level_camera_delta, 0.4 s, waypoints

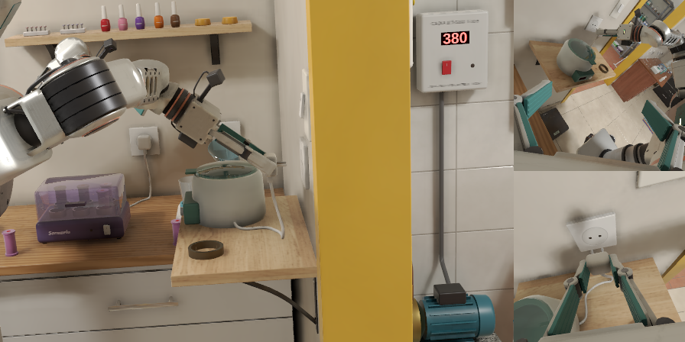R -8 371 1460, 79 61 3, 4 0 -100, 35. L -339 305 1827, 52 35 -77, -66 -41 -63, 144. Camera 527, -2 26 97, 100 6 0

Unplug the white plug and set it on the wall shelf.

R465574483529518540490 L500500500
